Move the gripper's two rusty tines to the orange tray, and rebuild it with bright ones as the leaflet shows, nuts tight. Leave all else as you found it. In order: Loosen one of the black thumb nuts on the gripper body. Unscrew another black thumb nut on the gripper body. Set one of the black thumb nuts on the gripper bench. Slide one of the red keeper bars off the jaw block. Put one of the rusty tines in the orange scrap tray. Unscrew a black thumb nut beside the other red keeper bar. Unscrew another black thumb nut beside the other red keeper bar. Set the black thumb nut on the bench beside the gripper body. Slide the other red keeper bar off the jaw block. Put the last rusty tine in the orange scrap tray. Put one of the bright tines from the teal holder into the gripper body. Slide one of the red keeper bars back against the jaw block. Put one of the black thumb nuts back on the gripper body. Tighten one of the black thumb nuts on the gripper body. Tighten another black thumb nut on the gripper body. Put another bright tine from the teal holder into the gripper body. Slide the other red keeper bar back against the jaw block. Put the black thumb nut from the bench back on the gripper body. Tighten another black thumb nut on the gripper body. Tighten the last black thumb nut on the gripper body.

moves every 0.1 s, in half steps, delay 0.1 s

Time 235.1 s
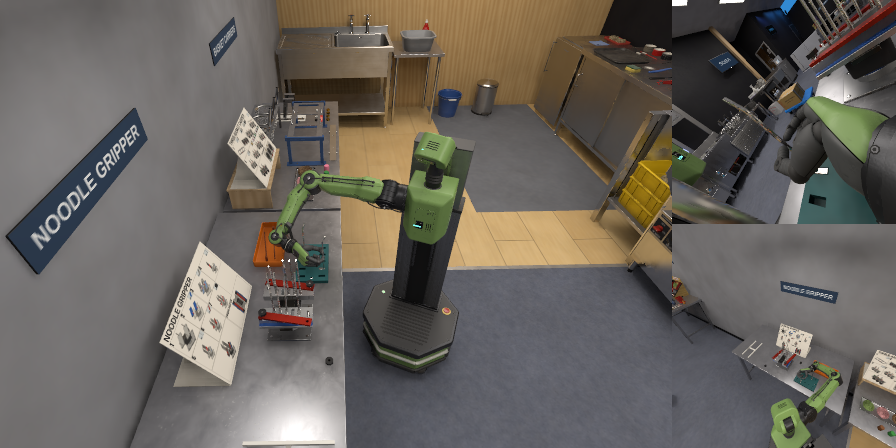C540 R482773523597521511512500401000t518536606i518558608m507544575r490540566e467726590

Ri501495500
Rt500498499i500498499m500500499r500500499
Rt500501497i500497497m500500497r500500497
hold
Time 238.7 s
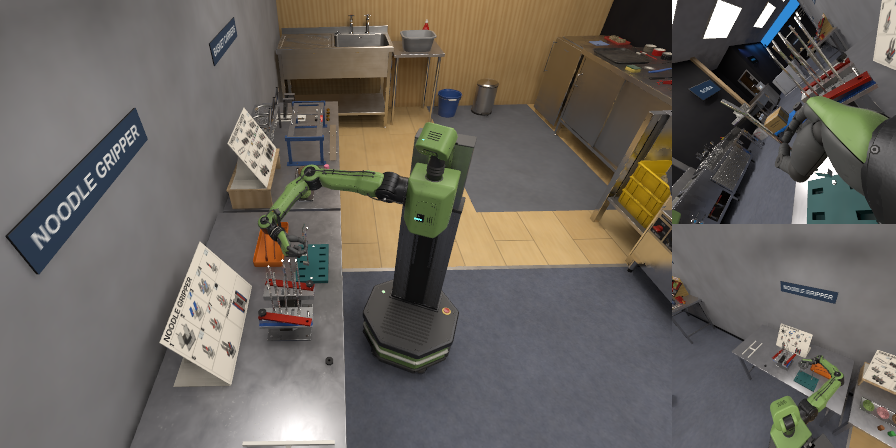C540 R467753513597519487488498401000t518538605i519554608m507545564r489542557e468721592

R500476500
R502468499e499470498
R502458499e499460498
R502448499e499450498
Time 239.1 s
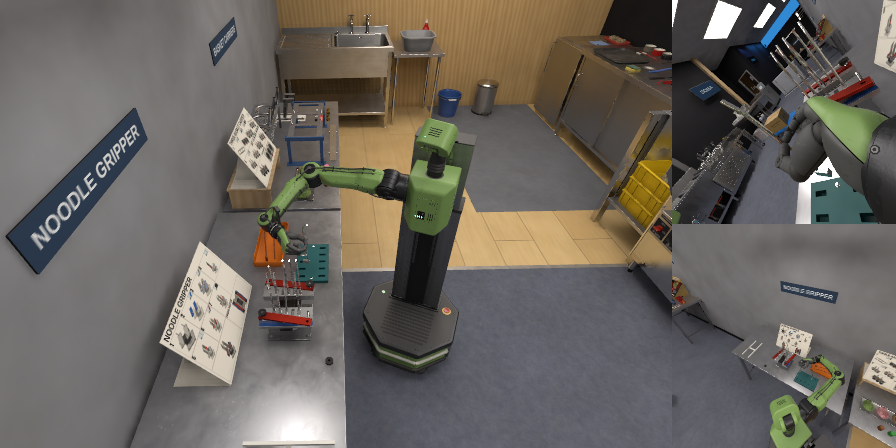C540 R467747513597519487488498401000t518538605i519554608m507545564r489542557e468715592

R501442502e499448498
R501438502e499448498
R501444502e499450498
R503448501e500452500
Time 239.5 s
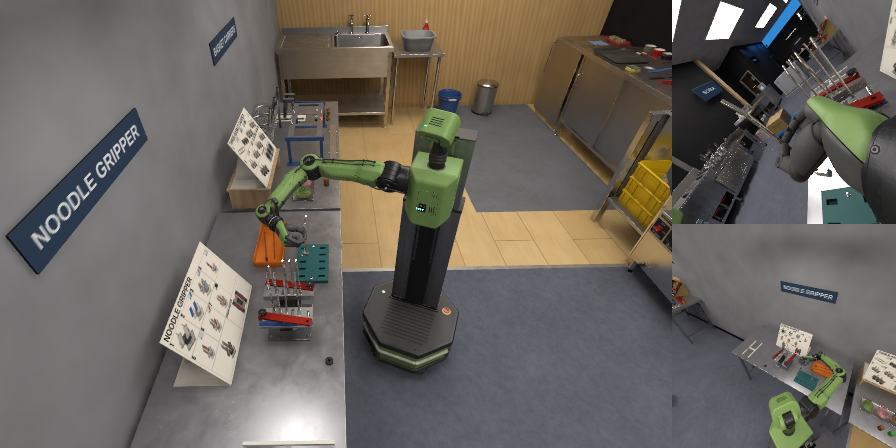C540 R466735513597519488489498401000t518538605i519554608m507545564r489542557e468704592

R503452501e500452500
R503452501e500452500
R503452501e500452500
R501452502e500452500
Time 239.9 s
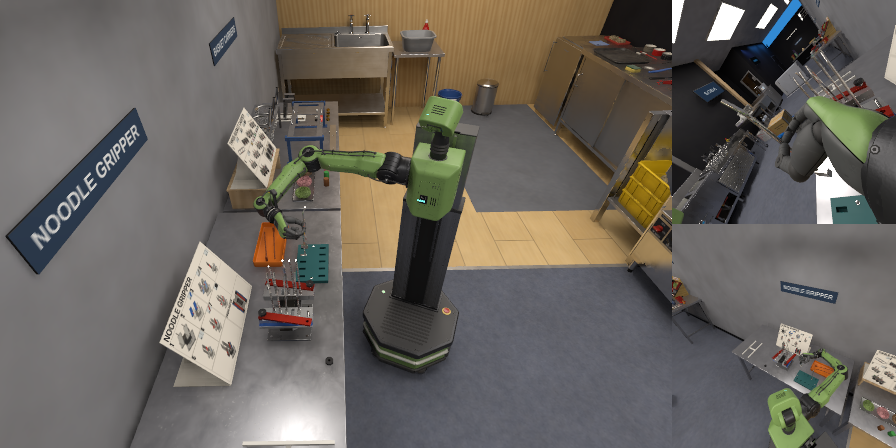C540 R467725513597519488488498401000t518538605i519554608m507545564r489542557e468694592

R501448502e500452500
R501448502e500452500
R503450501e500452500
R503452501t501503500r500501500e500452500
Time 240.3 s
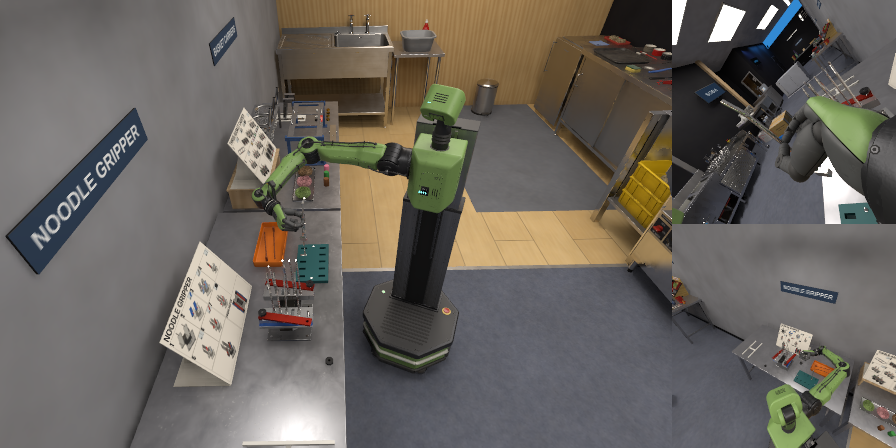C540 R466715513597519488488498401000t518538605i519554608m507545564r489542557e468684592

R503450501e500452500
R503452501e500452500
R503452501e500452500
R502450503e500452500
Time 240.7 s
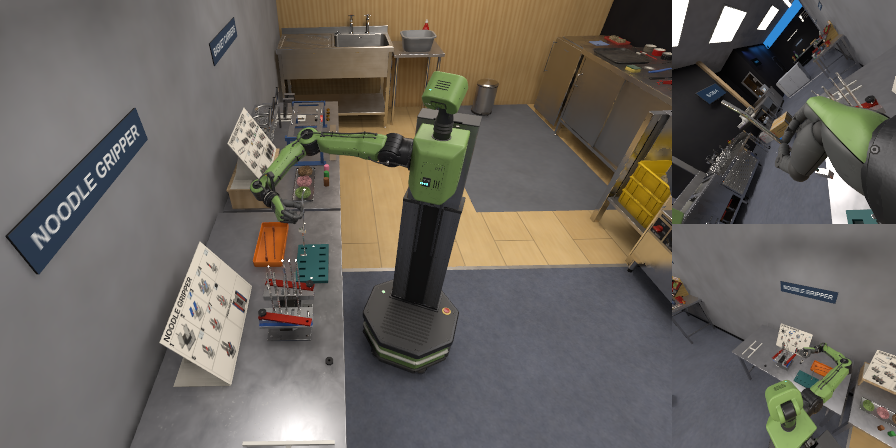C540 R467707513597519488488498401000t518538606i519554608m507545564r489543557e468674592

R501450502e500452500
R503450501e500452500
R503452501e500452500
R503458501e500454500
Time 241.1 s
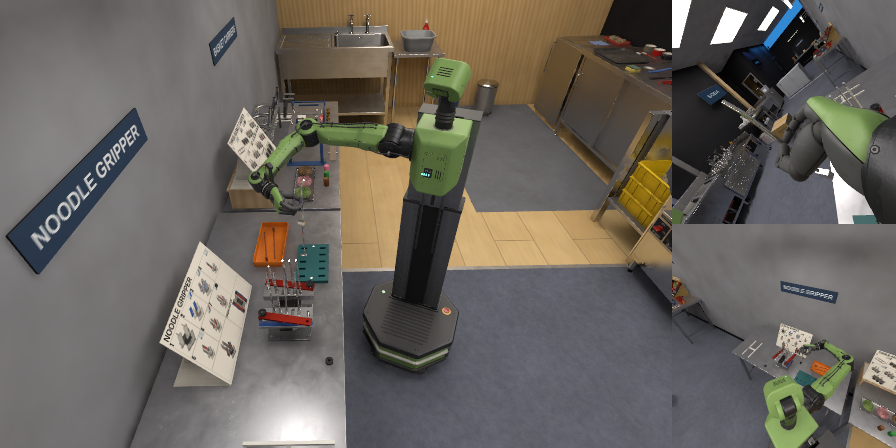C540 R467697513597519488488498401000t518538606i519554608m507545564r489543557e468664592

R501466502e501460502
R501476502e500472500
R501486502
hold
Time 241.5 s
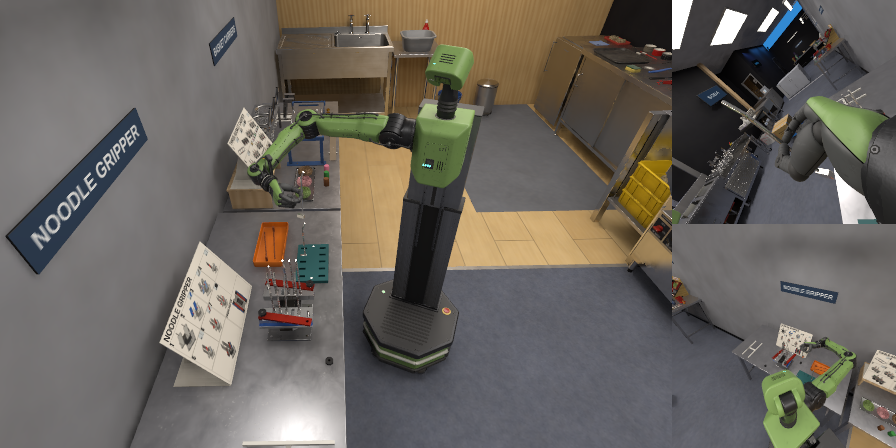C540 R467690514597519487488498401000t518538606i519554608m507545564r489543557e468658592

hold
hold
hold
R500504496500504500500
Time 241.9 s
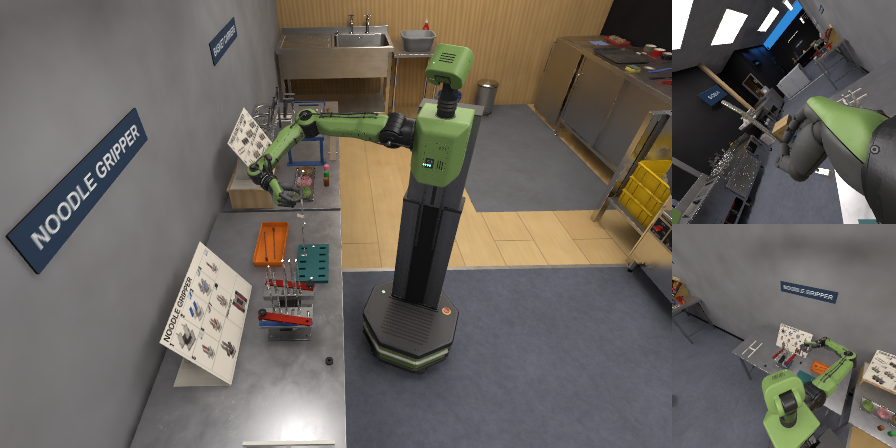C540 R467690513597519488488498401000t518538606i519554608m507545564r489543557e468658592

R497514490502510499500
R493524483502516499500
R489530478501520497500
R488538472501526497500
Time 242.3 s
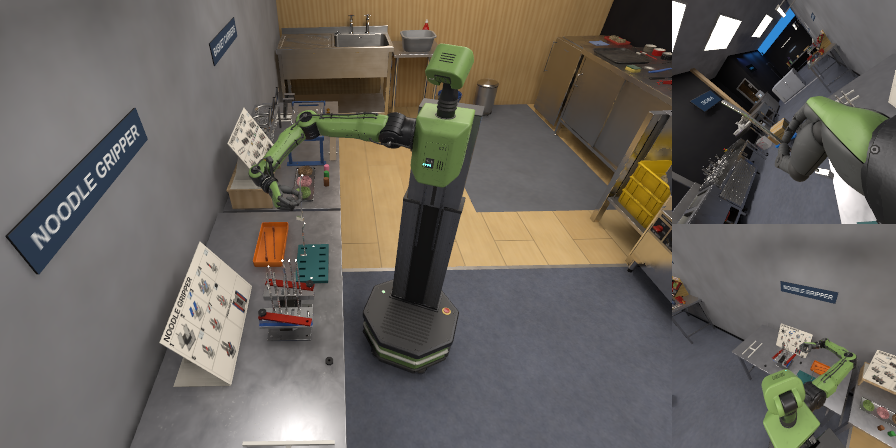C540 R465695510596518478478499402000t518538606i519554608m507545564r489543557e469662594

R485544467501530497500
R482550466502534499500
R480552466502536499500
R480550466500536500500
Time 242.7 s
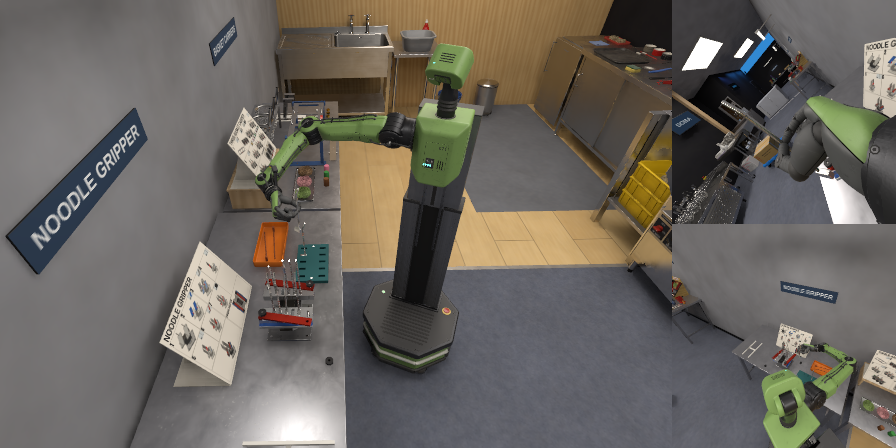C540 R461704503589517457457500410000t518538606i519554608m507545564r489543557e471670596

R480548466500536500500
R481548467501536502500
R481546467499536503500
R481544467498536501500
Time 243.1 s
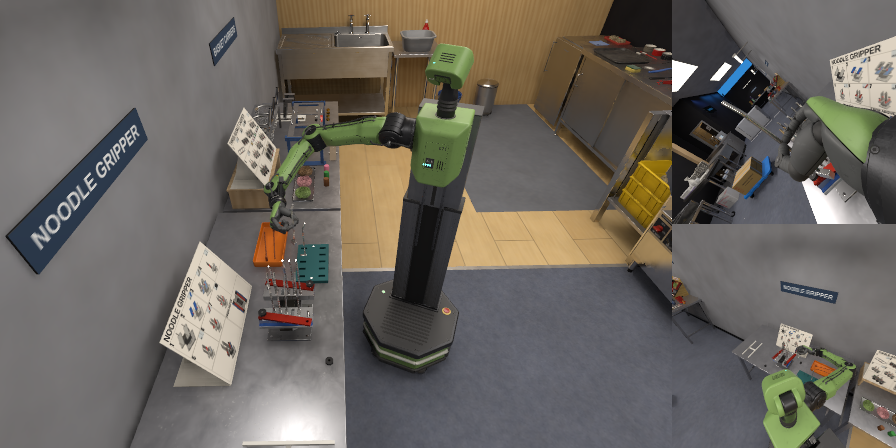C540 R456715495573517434433499425000t518538606i519554608m507545564r489543557e475680599

R481542467498536501500
R482542466498536501500t501504498i500495498
R482540466498536501500
R483538464500536500500
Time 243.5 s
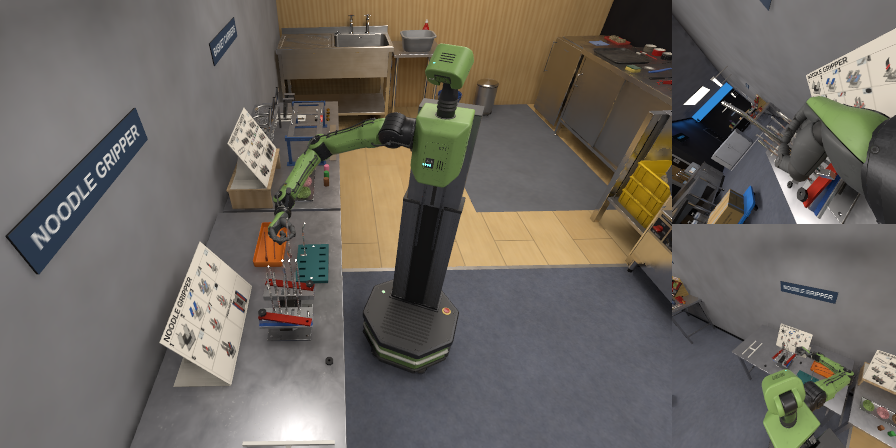C540 R452723488557516420419498442000t518538606i519554608m507545564r489543557e481692599

R484536461500538500500
R486536457502536499500
R488536456502536499500
R488532456504534500500
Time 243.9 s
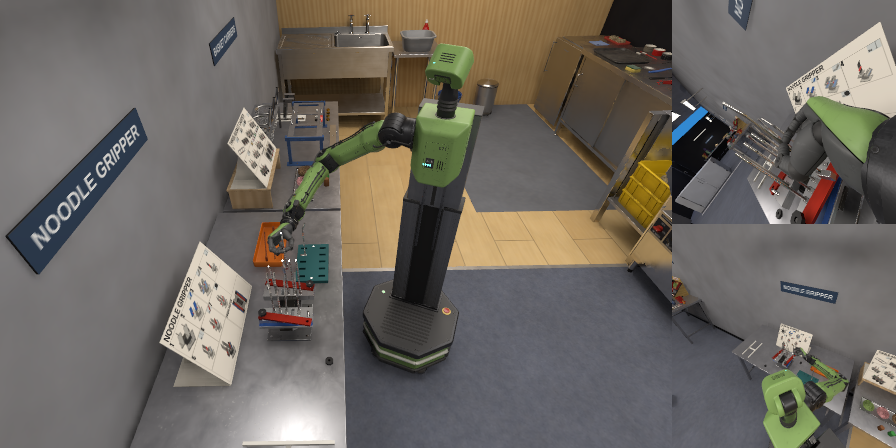C540 R448731479532516407406499467000t518538606i519553608m507545564r489543557e488706594

R491528457506530499500
R492524463507524500500
R494520471507518500500
R495512480507512500500
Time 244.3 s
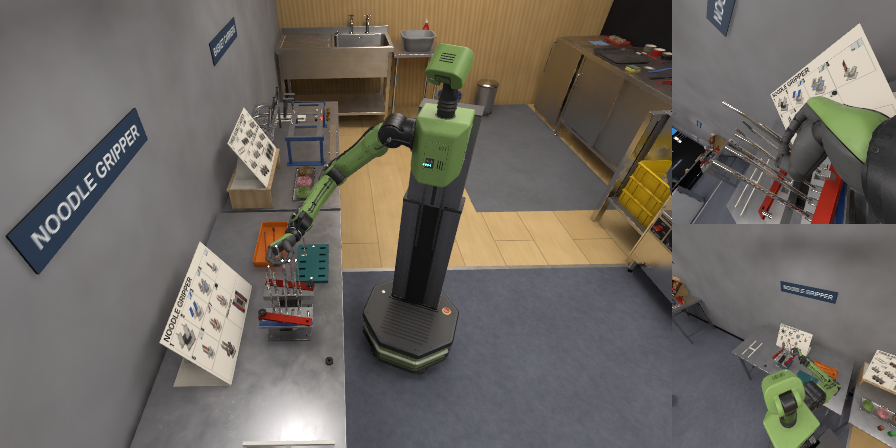C540 R445736471518521404402501482000t518538606i519553608m507545564r489543557e495716586

R496506486504508500500
hold
R501502497502502499500
hold
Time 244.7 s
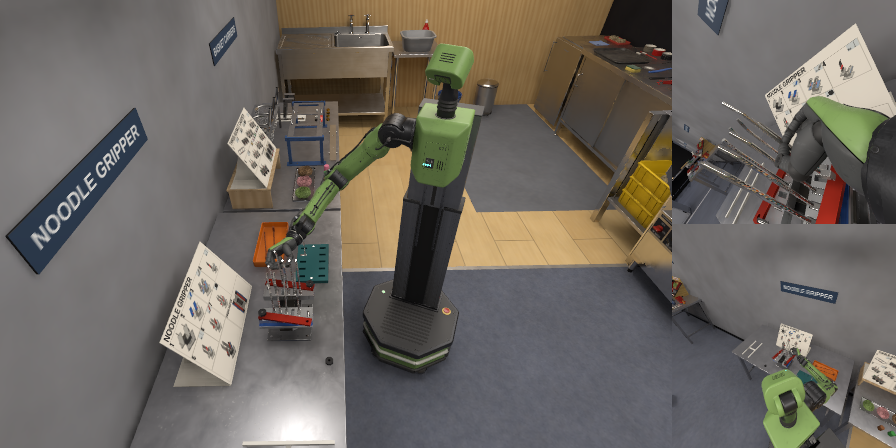C540 R445737470515523404401501485000t518538606i519553608m507545564r489543557e496718584

hold
R500498500
hold
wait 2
R501496502496496500500
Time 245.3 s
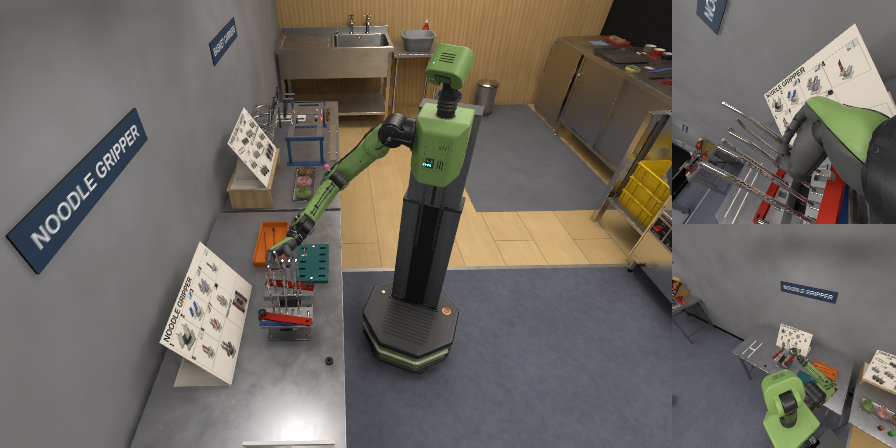C540 R445737470515523404401501485000t518538606i519553608m507545564r489543557e496718584

R502492503490492499500
R501484506486490499500
R497478511486488499500
R483484526493490500500
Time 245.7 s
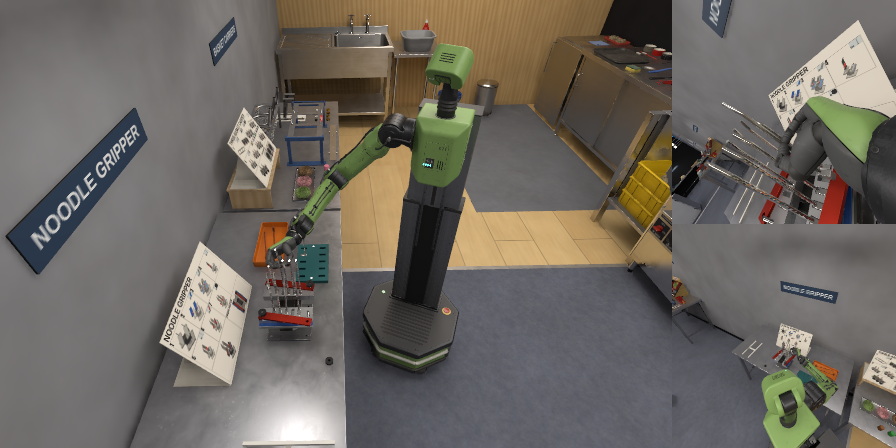C540 R445734471520516403402500480000t518538606i519553608m507545564r489543557e494716585

R472494542503494498500
R469508546513500499500
R478516537517504501500
R487516522515506502500
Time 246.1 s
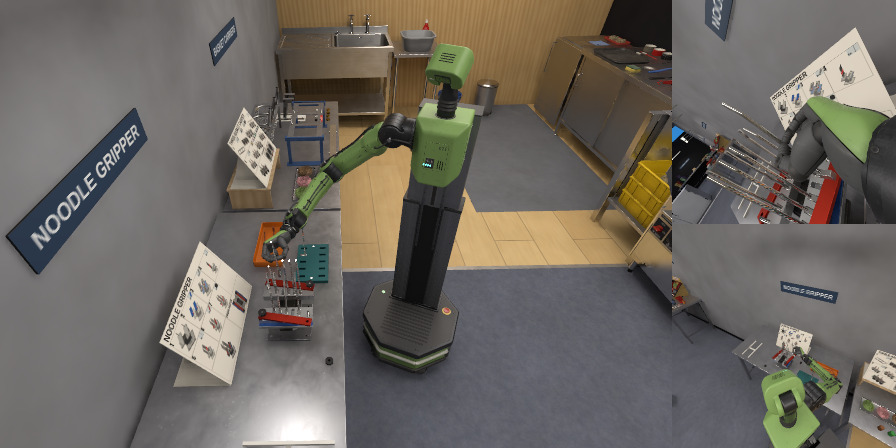C540 R440735480523521405403502477000t518538606i519553608m507545564r489543557e489709591

R493510511510504501500
R497504507505502501500
hold
hold
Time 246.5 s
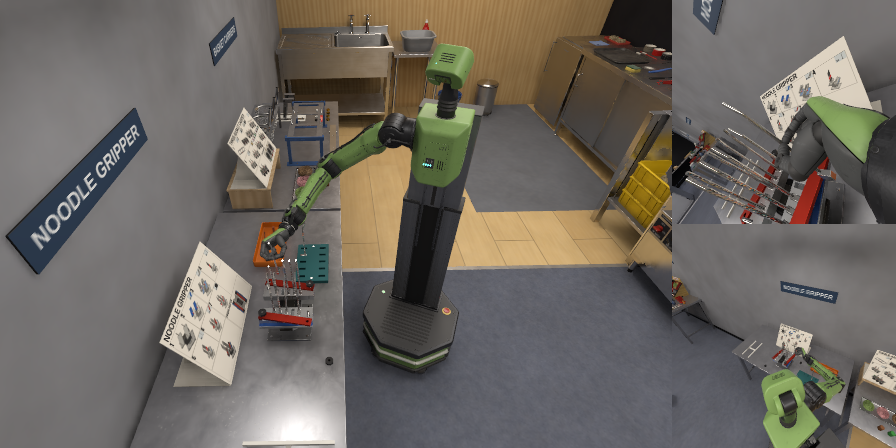C540 R438737481521526406402502479000t518538606i519553608m507545564r489543557e489708593

hold
B500500501
B500500510
B500500523
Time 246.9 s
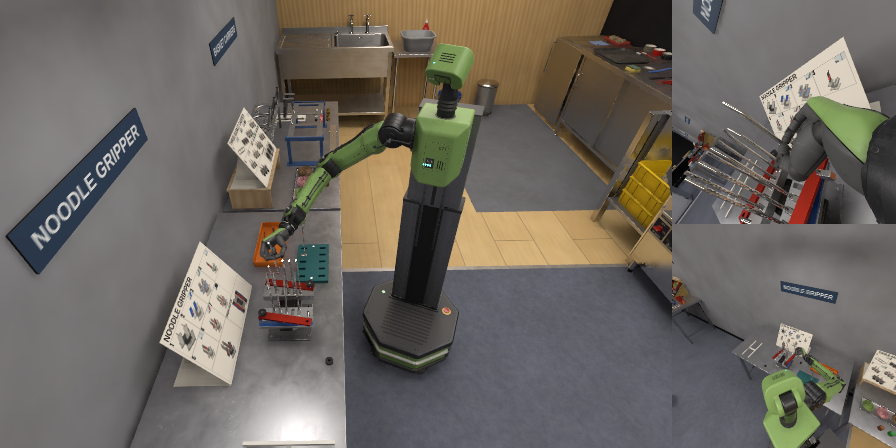C540 R439737480521526406402502479000t518538606i519553608m507545564r489543557e488708592

R501500497 B500500530
R502500496 B500500523
R502500499
hold
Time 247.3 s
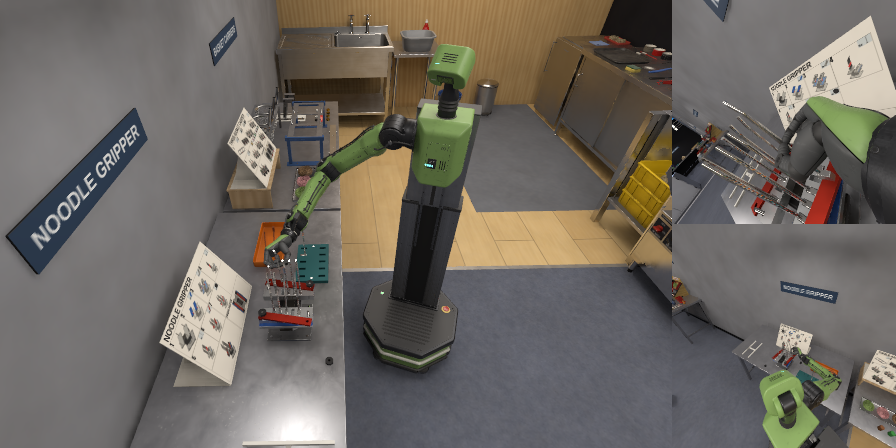C540 R445737470527526407404502473000t518538606i519553608m507545564r489543557e487708585

hold
hold
hold
hold
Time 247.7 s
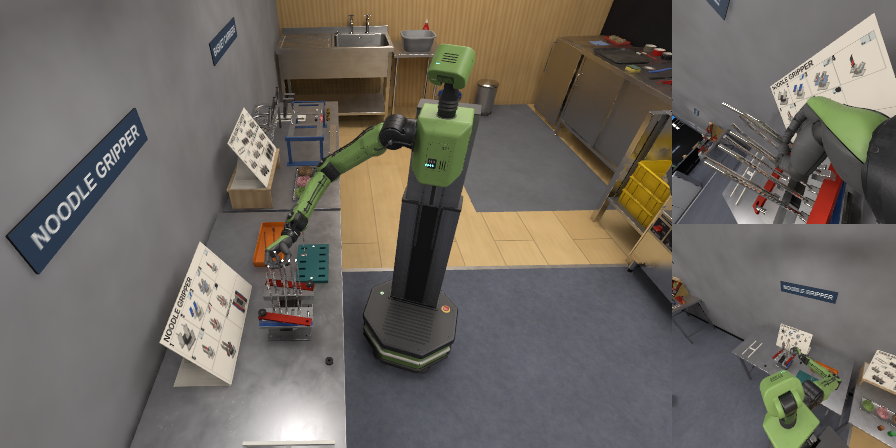C540 R445737471527526407404502473000t518538606i519553608m507545564r489543557e487708586

R499502491496500500500
R499504482490502499500
R501506474487502498500
R503508473488502500500
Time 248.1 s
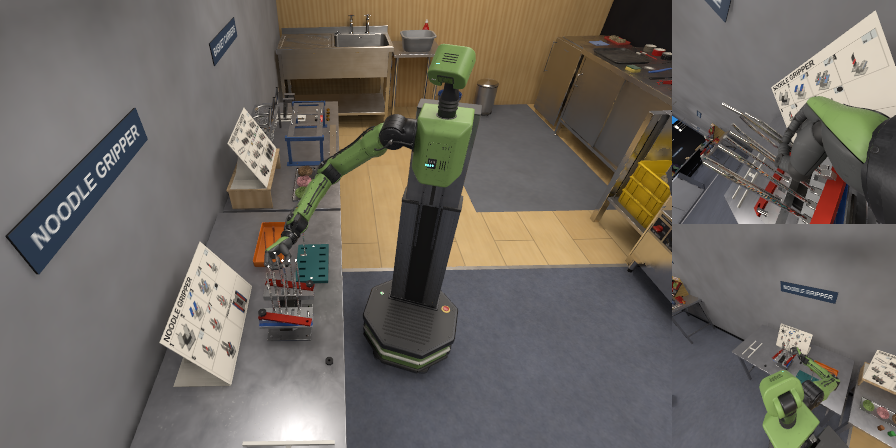C540 R444737469526521406404501474000t518538606i519553608m507545564r489543557e490712582

R501508478491502501500
R501508486491500501500
R501510490493500500500
R500510493
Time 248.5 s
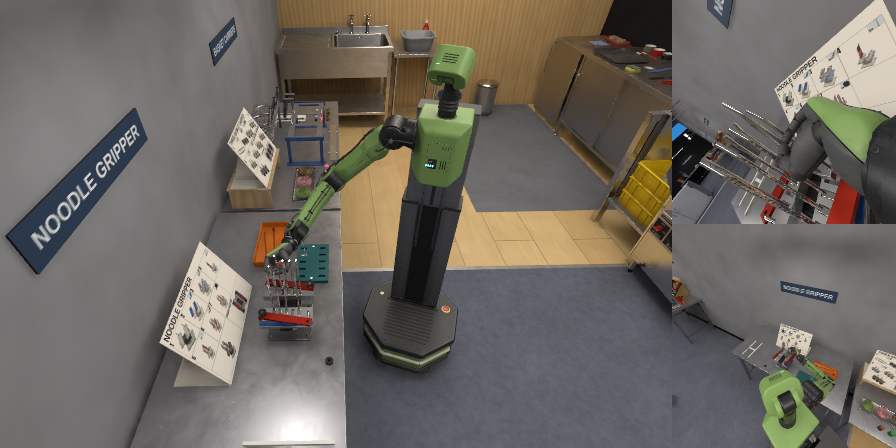C540 R445739465526515405404499474000t518538606i519553608m507545564r489543557e493717577

hold
hold
R500498500500500500500
hold
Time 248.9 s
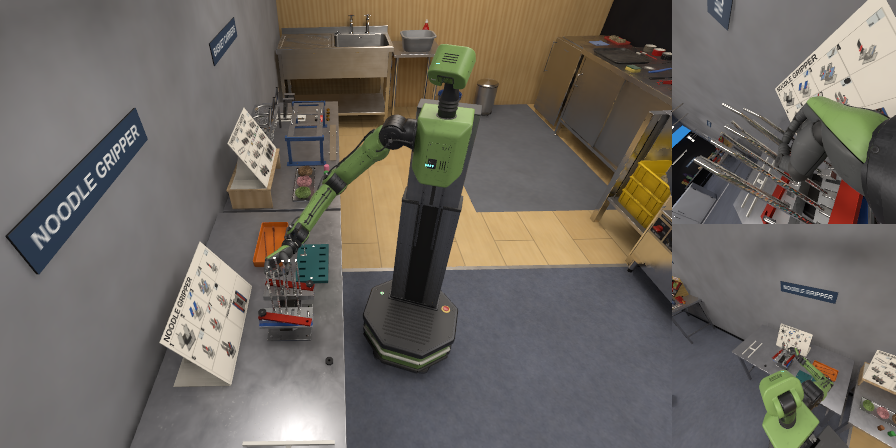C540 R445740464525514404403499474000t518538606i519553608m507545564r489543557e494717576

hold
hold
R500502500
R500504500502502499500
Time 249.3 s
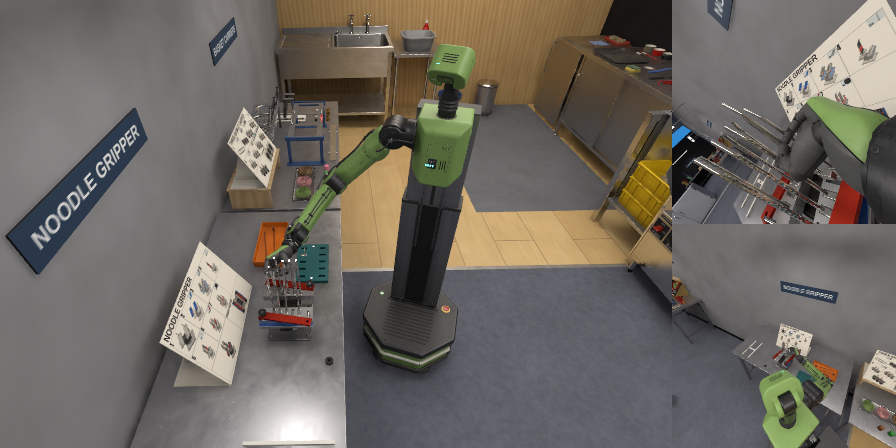C540 R444740464525514404403499474000t518538606i519553608m507545564r489543557e493717576

R501504497503502501500
R501502497503502501500
R501502497503502501500
R502504499503502501500t500503499
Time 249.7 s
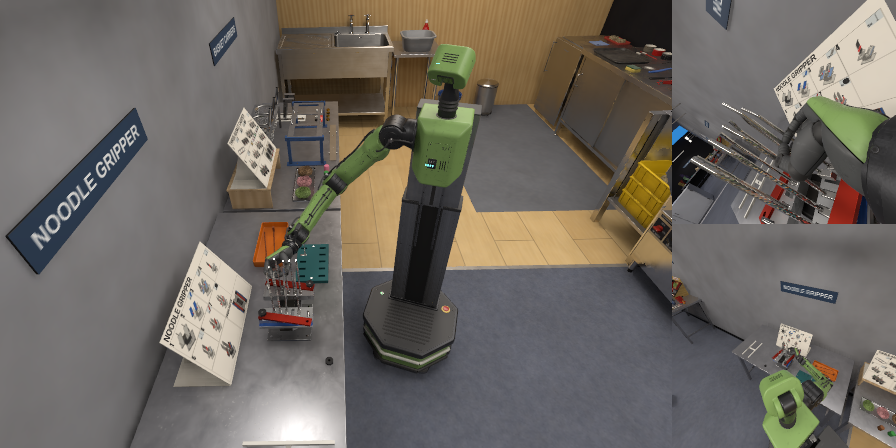C540 R444740464524515404403499476000t519538606i519553608m507545564r489543557e494718575

R502506499
R502506499
R502506499
R502506499
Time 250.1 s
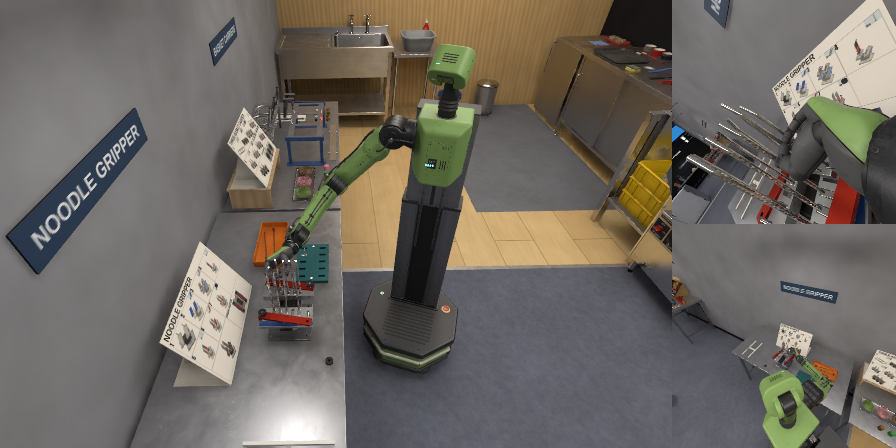C540 R444742463523516404403499476000t518538607i519553608m507545564r489543557e494718575

hold
R501502497
R501504497
R501504497499500498500
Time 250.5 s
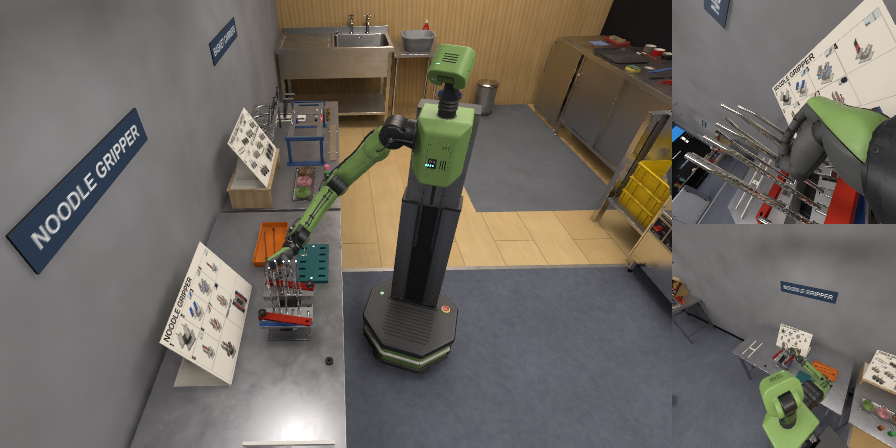C540 R444742463523516404403499477000t518538607i519553608m507545564r489543557e495719574

R500506500
R500508500
hold
hold
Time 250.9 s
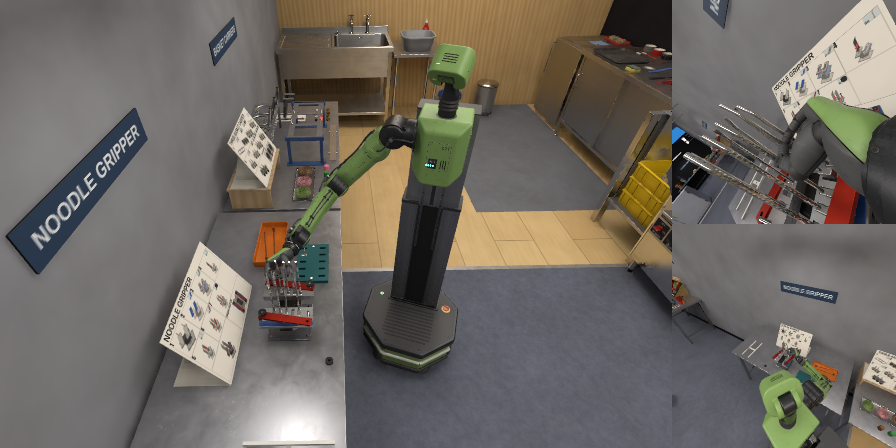C540 R444743463523515404403499477000t519538607i519553608m507545564r489543557e495719574

hold
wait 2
R500500500
R502498499
R502496499
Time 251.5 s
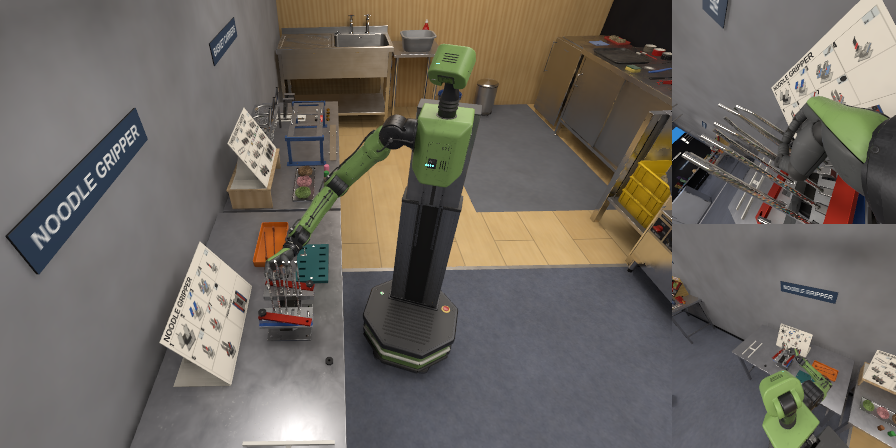C540 R444743463523515404403500477000t519538607i519553608m507545564r489543557e495719574

R502494499
R503494498503500501500
hold
R504498500
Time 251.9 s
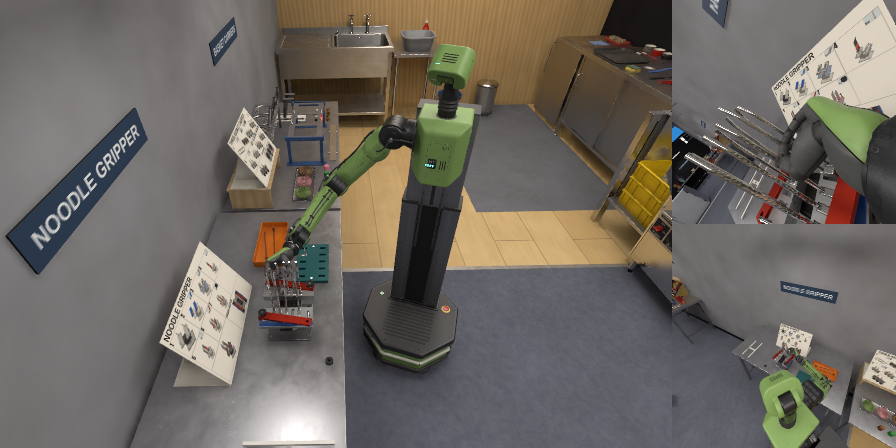C540 R445742463523517404403500477000t518538607i519553608m507545564r489543557e495719575

hold
hold
hold
hold
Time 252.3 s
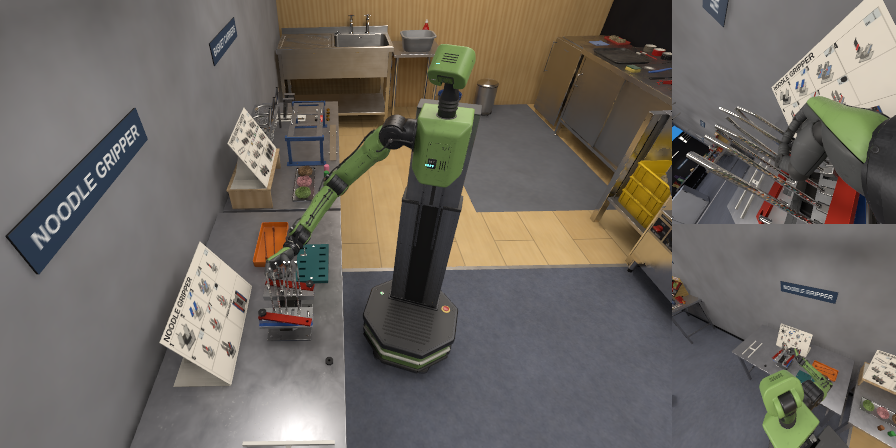C540 R445742463523517404403500477000t518538607i519553608m507545564r489543557e495718575

hold
hold
R503500498
hold
hold
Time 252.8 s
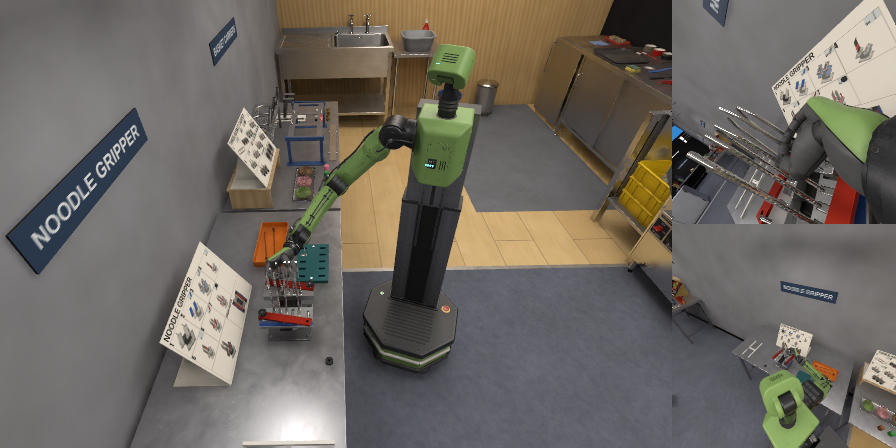C540 R445742463523517404403500477000t518538607i519553608m507545564r489543557e495719575

hold
R502500496
R503500493498500501500
hold
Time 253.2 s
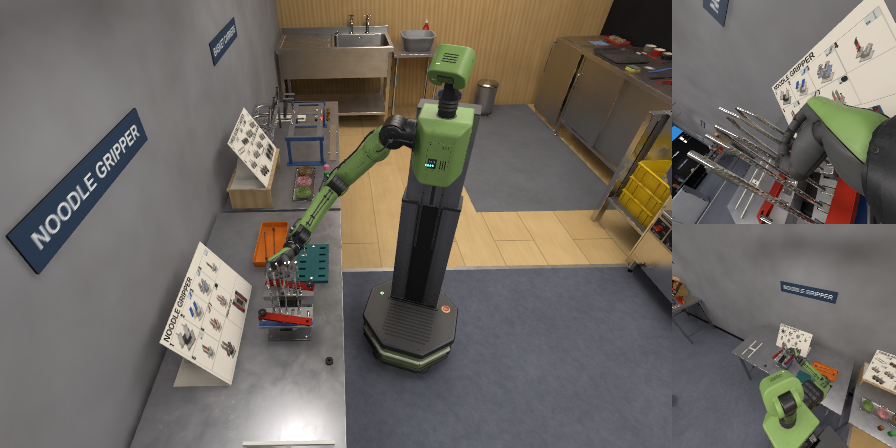C540 R445742462523516404403500477000t518538607i519553608m507545564r489543557e495719574

R502500496
R502502496499500498500
R503504498
R502504499
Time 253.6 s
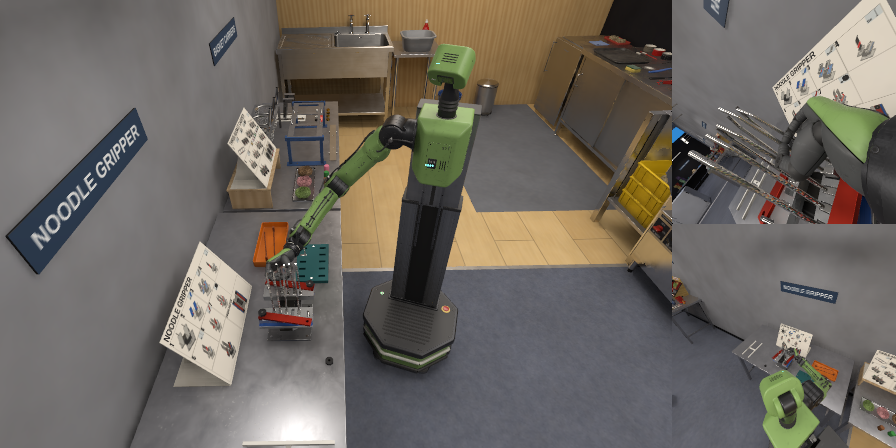C540 R445742462523515404403500477000t518538607i519553608m507545564r489543557e496720573

R502504499
hold
R502502499
hold
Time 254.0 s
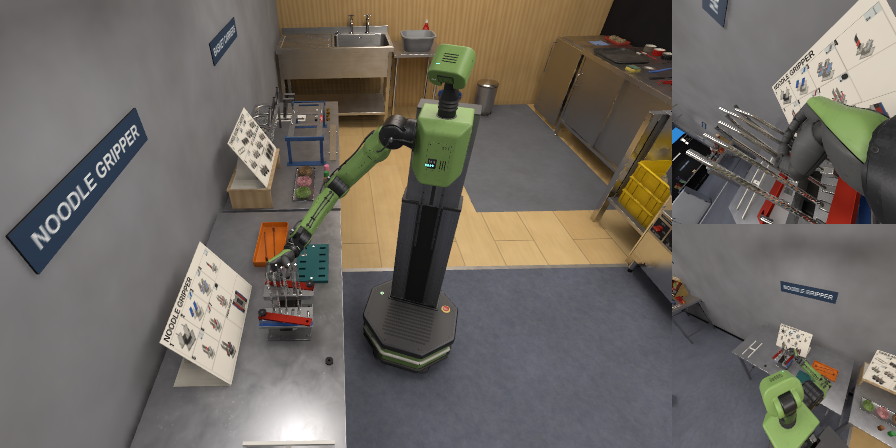C540 R445743462523515404403500477000t518538607i519553608m507545564r489543557e496720573

hold
hold
hold
hold
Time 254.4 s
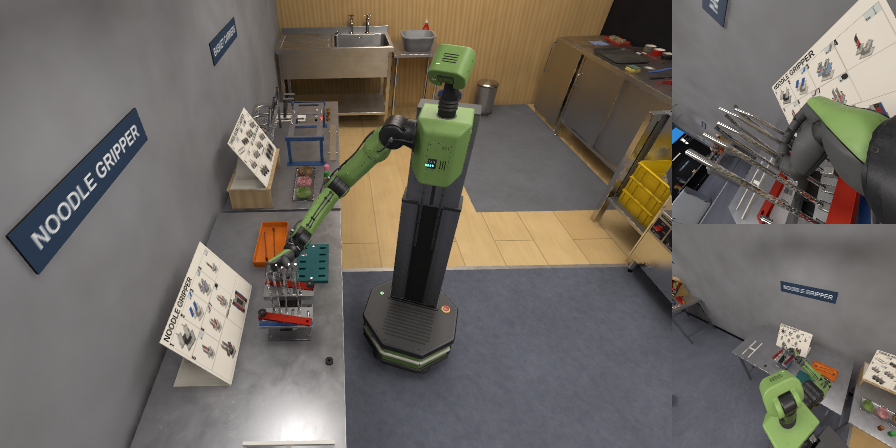C540 R445743462523515404403500477000t518538607i519553608m507545564r489543557e496720573

hold
R502500499498500501500
R502502499
R502504499
R502506499
R502508499
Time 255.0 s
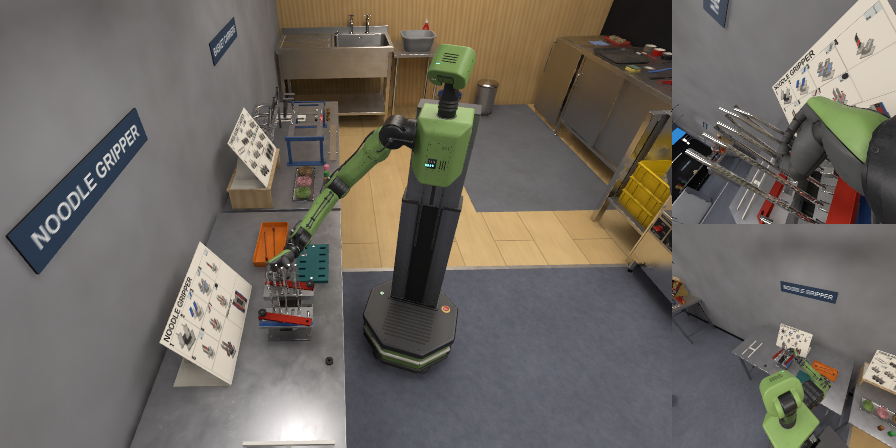C540 R445744462523515404403499477000t518538607i519553608m507545564r489543557e496720573

hold
R503502501
hold
hold
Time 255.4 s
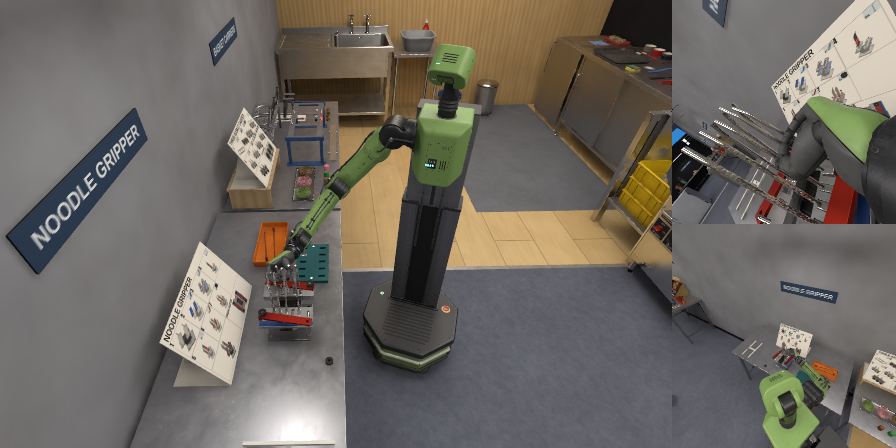C540 R445744462523514404403499477000t518538607i519553608m507545564r489543557e497720572

hold
R501502502
R501502506502500499500
R501504509503500501500
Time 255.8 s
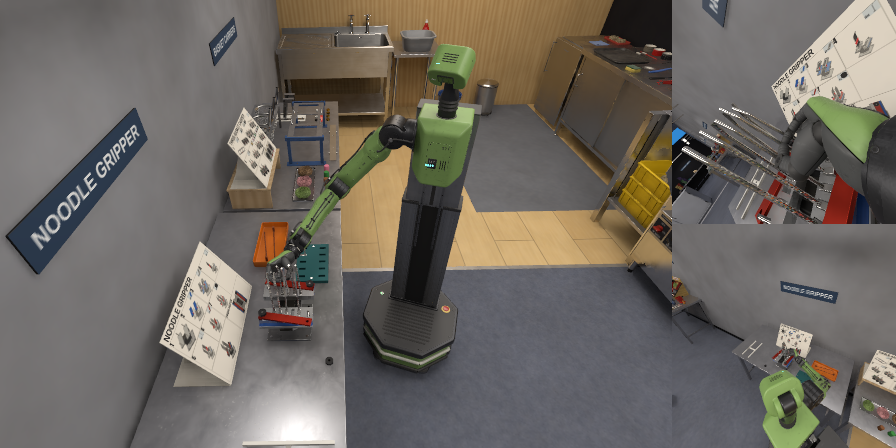C540 R445745462523515404403499477000t518538607i519553608m507545564r489543557e496720573

R499504510503500501500
R499504510503500501500
R501504509
R500504507503500501500
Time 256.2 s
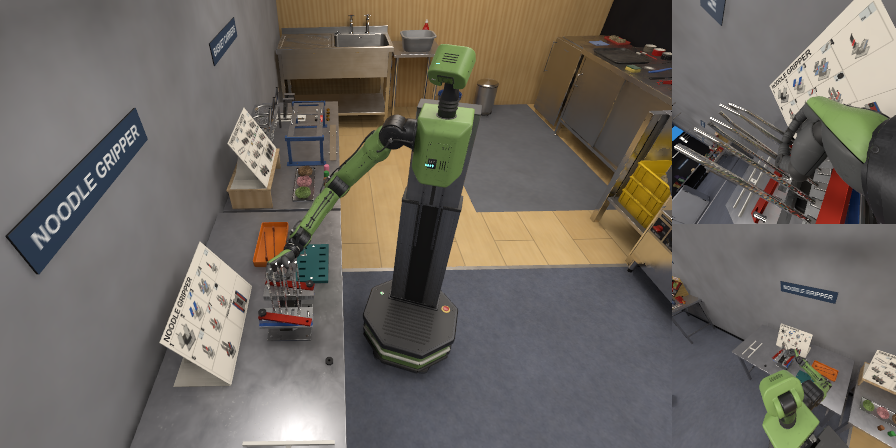C540 R445745464523517404403500477000t518538607i519553608m507545564r489543557e496720575

R500504507
R500502504503500501500
hold
hold
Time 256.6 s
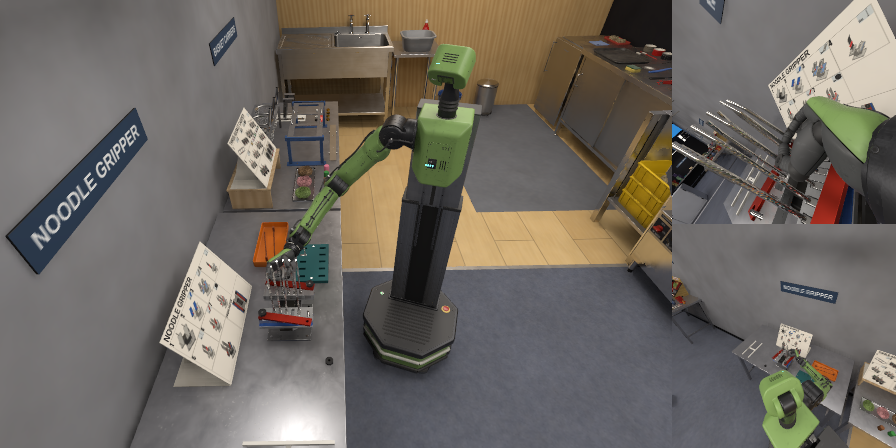C540 R445746465523518404403500477000t518538607i519553608m507545564r489543557e496719575

hold
Rt500502499i501497498
Rt500501500i500499500
Rt500499500i500501500
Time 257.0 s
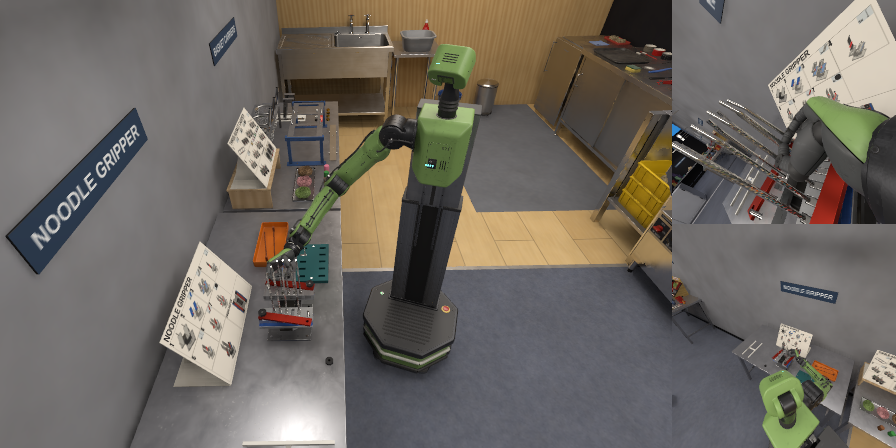C540 R445746465523518404403500477000t518538607i519554609m507545564r489543557e496719576

Rt500497500i500503500
R500500500t500496500i500504500
Rt500496500i499506500m500499503r500499502
Rt499498500m500499505r500498504
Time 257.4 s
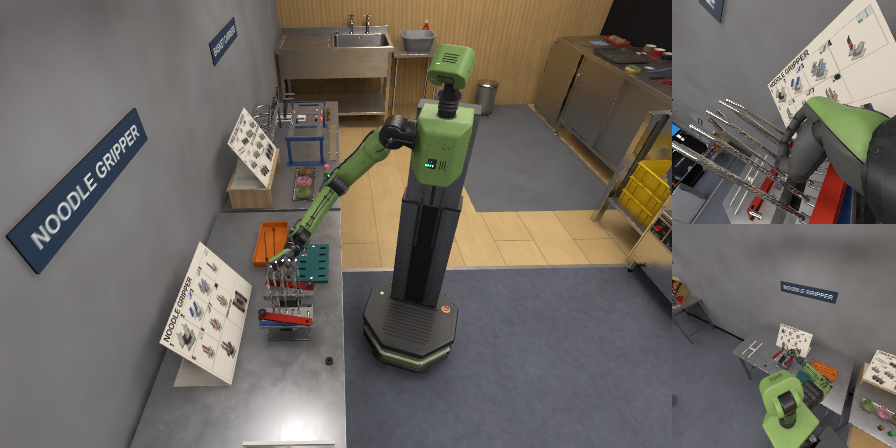C540 R445746465523518404403500477002t518534607i519558609m507544564r489543557e496719576

Rm500499505r500498504
R499498505502500499500
R495496519507500500500
R493492532514500501500m500500502r500500502
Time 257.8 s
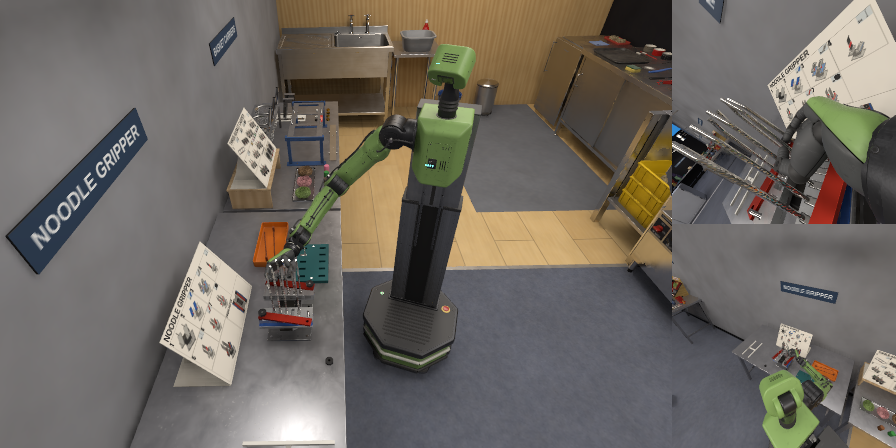C540 R444746467523520405403500477003t517534607i518561609m507543569r489541561e495718577

R491490540516500500500m499500503r501500503
R492490537516500500500i500500499r501500504
R494494529513500499500m500500502
R496496521510500501500m500500502
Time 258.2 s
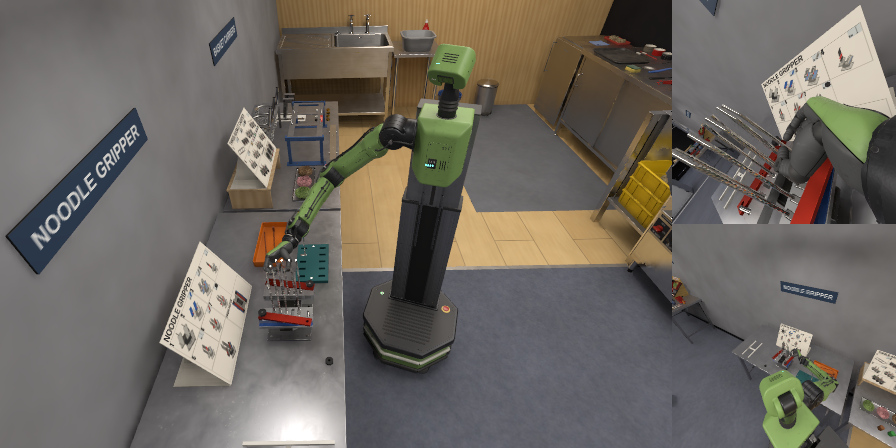C540 R443745474523531408403503477004t517533607i518561608m506543572r490541565e489710586

Rm500500502
Ri500499500r500499501
hold
hold
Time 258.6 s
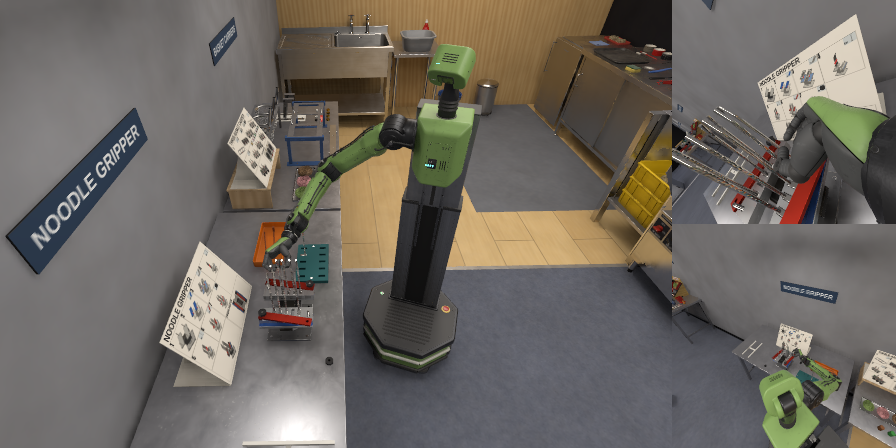C540 R442745475523533408403503477003t517533607i518560608m506543574r490540566e488708587

hold
hold
hold
R483466507503490512500
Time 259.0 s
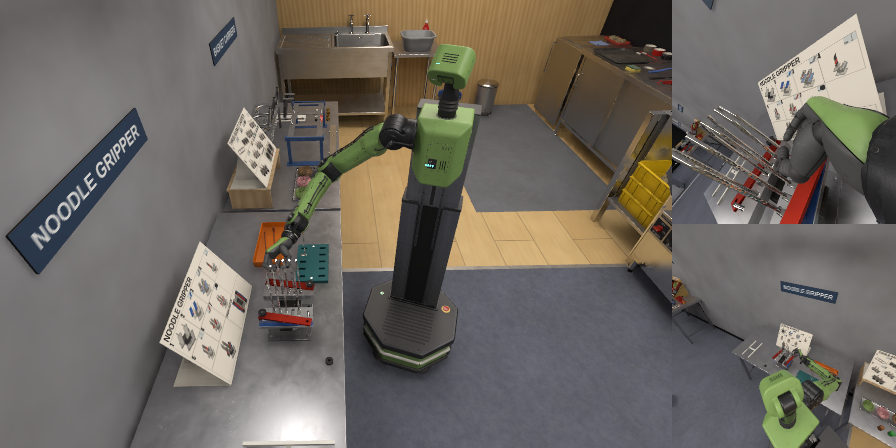C540 R442745475523533408403503477003t517533607i518560608m506543574r490540566e488708587

R465430516505478527500
R449398521510466541500
R447388520515462545500
R446380516520462546500
